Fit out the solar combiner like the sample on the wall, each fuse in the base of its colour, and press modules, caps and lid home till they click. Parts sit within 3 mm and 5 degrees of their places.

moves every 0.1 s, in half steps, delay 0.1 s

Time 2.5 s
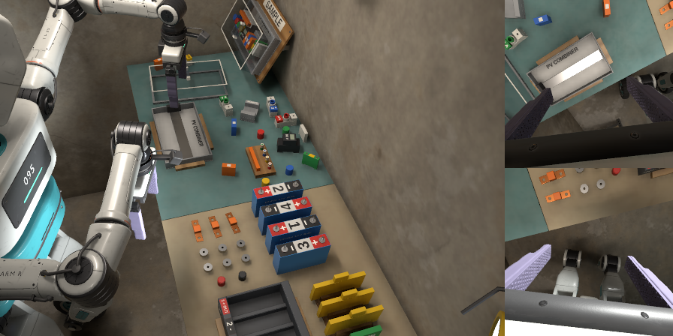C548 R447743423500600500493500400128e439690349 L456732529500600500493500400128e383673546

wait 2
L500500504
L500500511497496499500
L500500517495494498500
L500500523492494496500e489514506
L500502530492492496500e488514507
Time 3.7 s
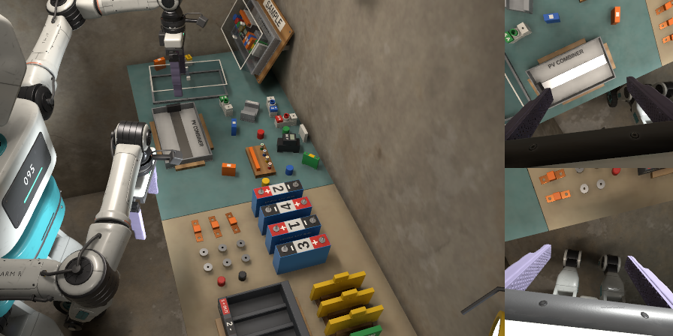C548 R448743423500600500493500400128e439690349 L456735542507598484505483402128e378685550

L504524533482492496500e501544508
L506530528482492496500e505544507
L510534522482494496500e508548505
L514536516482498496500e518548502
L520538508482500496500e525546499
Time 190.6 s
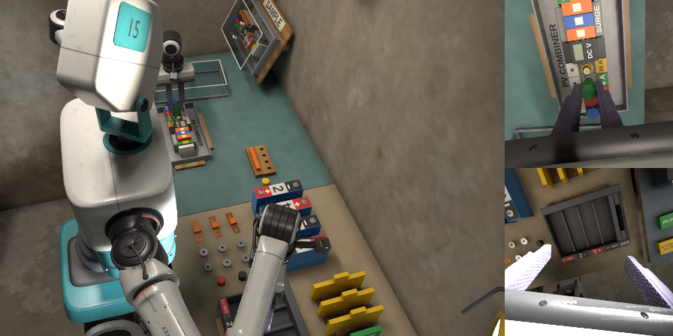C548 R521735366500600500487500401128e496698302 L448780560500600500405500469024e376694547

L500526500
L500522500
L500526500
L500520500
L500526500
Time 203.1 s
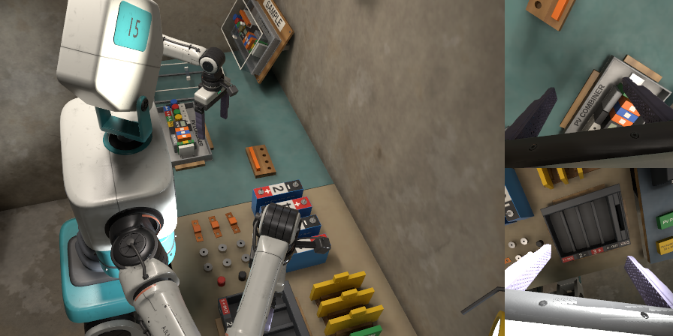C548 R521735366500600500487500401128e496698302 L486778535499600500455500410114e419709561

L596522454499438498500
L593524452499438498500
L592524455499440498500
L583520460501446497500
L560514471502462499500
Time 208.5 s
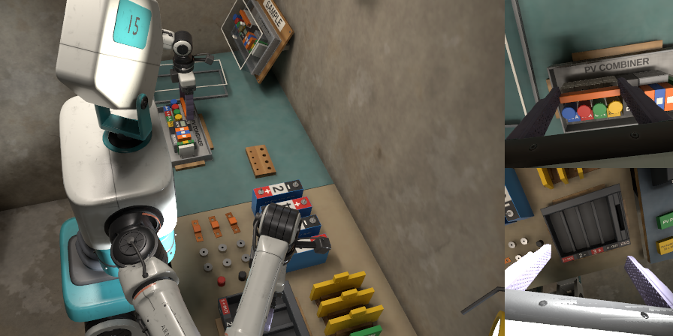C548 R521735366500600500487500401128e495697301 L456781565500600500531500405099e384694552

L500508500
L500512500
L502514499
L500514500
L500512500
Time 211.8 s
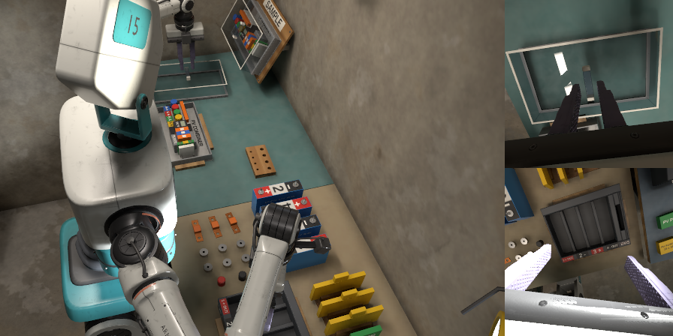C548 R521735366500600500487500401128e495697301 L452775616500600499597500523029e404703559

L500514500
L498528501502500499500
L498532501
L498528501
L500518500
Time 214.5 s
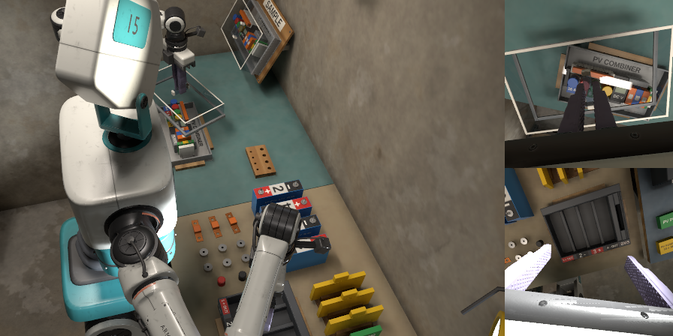C548 R521735366500600500487500401128e495696301 L452763560500600501555501416014e377692547

L500546432498542501500
L502536459498524501500
L502522482498510501500
L500510494
L499502498
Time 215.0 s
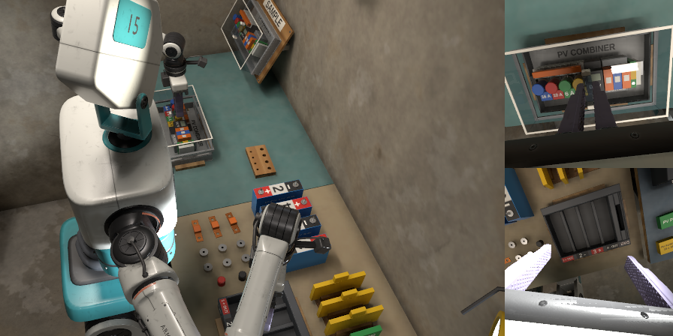C548 R521734366500600500487500401128e495696301 L452773547500600500530500405013e378692548

hold
hold
L501500502499502498500
L501504502500502496500
L501510502e497504497
L498518501e503506501
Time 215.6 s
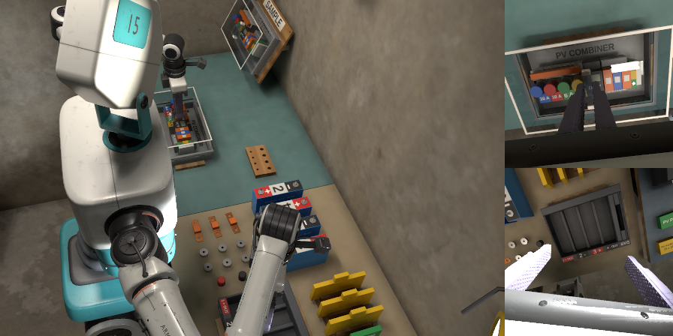C548 R520735366500600500487500401128e495697301 L452774548502600500530500405013e377692547

L500520500e501504502
L502522499
L500520500
L500528500
hold
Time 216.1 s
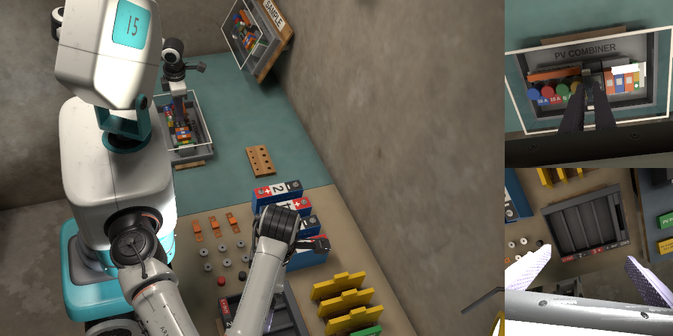C548 R520735365500600500487500401128e495697301 L452776547501600501530500405014e378692548

L500526500
L500512500
L500500500
L500496500
hold
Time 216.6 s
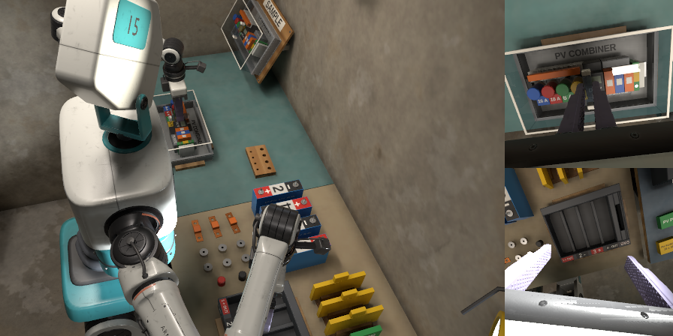C548 R521735366500600500487500401128e495697301 L452776548502600501530500405014e377692548

hold
hold
L500496500
hold
L500496500
hold
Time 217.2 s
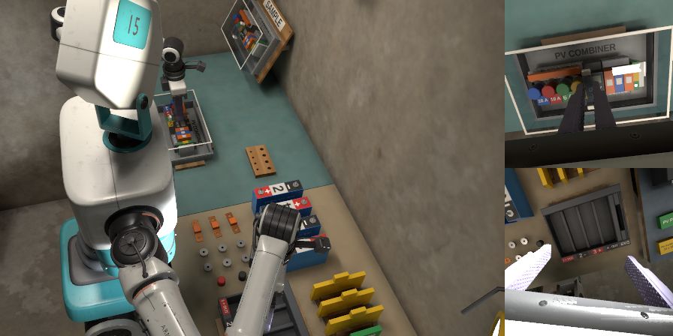C548 R521734366500600500487500401128e495697301 L452776548502600500530500405013e377692547

hold
hold
L500492500
L500486500
L500484500
L502486499
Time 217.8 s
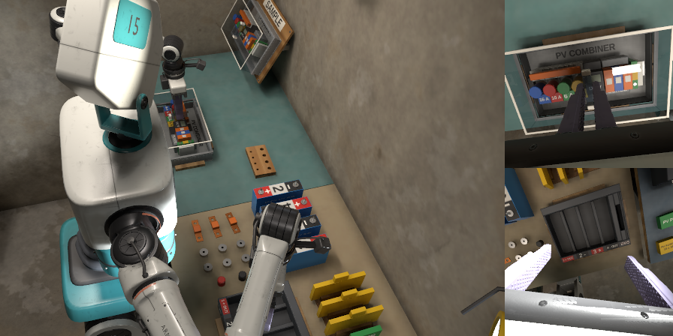C548 R521734366500600500487500401128e495697301 L452773548502600501530500405013e377692547

L501490497
L501496497
hold
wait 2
L498500501500498500500
L498504501
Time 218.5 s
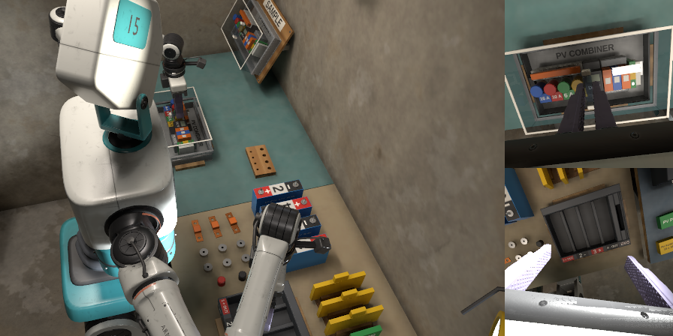C548 R521734366500600500487500401128e495697301 L452773547502600500530500405013e377692547

L498512501
L500520500
L500522500
L500522500
L499524498
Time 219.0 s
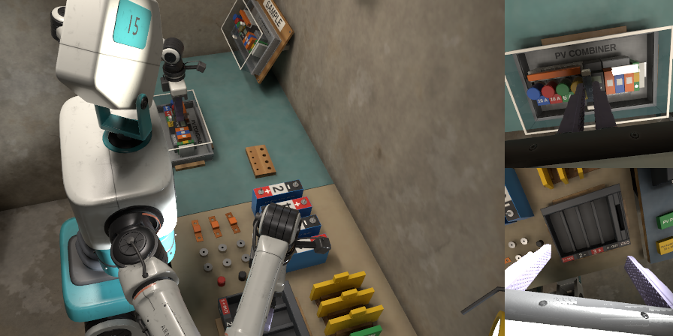C548 R520735365500600500487500401128e495697301 L452776548502600501531500405014e378692548

L499532498
L499534498
L500530500
L500514500
L500498500
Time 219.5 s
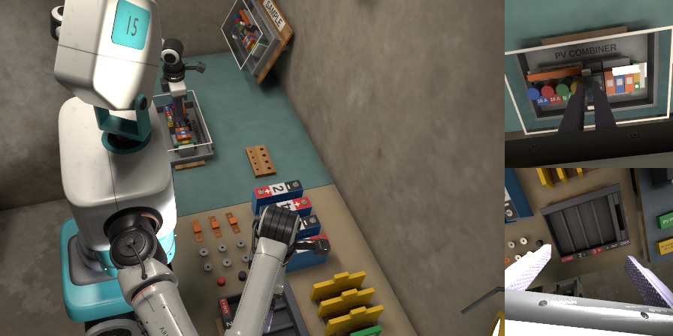C548 R520735365500600500487500401128e495697301 L452777547502600501531500405014e378692548

L500494500
hold
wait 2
L500496500500500500516
hold
hold
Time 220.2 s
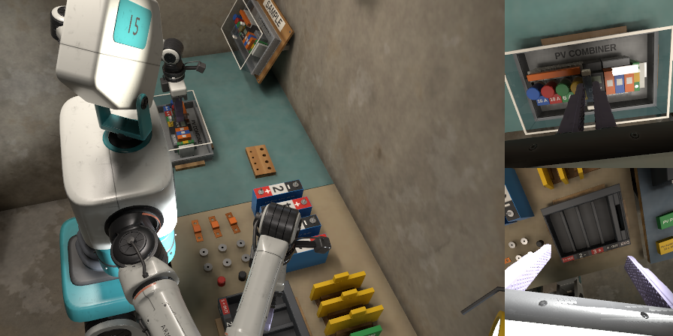C548 R521734366500600500487500401128e495697301 L452777547502600501531500405013e377691547

hold
hold
hold
L499498498
L499486498
L501470497e495508498
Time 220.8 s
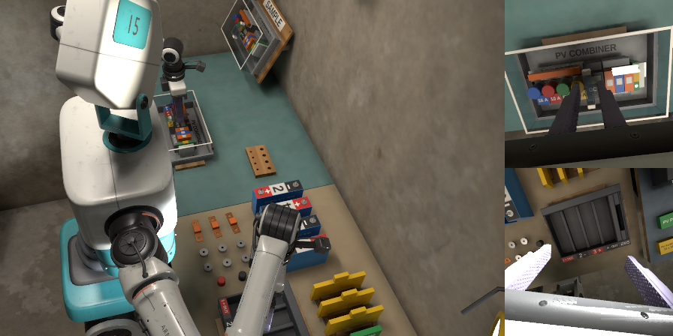C548 R521735366500600500487500401128e495697301 L452775547502600501531500405029e377691547

L509448490
L518432479498500501530
L533426462
L544428447
L549432443
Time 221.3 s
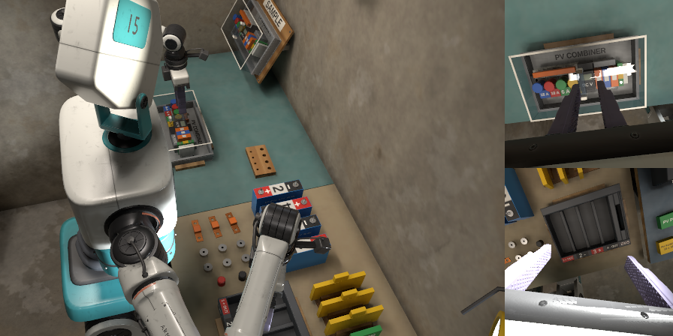C548 R520735366500600500487500401128e495697301 L457759541502600501531500405029e383695551

L546438446
L534454460500500500500
L521474475
L511488489
hold
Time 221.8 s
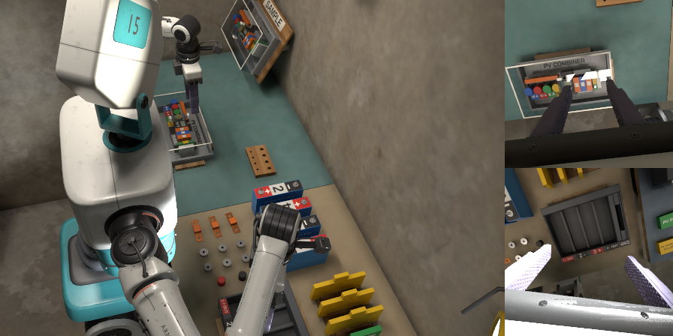C548 R521735366500600500487500401128e495696301 L466746530502600501531501405059e398699558

hold
hold
hold
hold
hold
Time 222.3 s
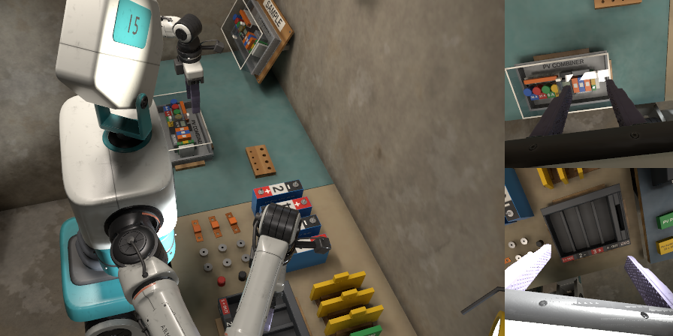C548 R521734366500600500487500401128e495696301 L466746530502600501531500405059e399699558

hold
hold
hold
hold
hold
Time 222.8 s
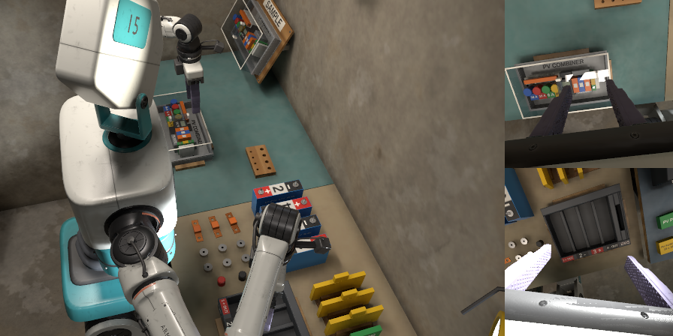C548 R521735366500600500487500401128e495696301 L466746530502600501531500405059e399699558

done
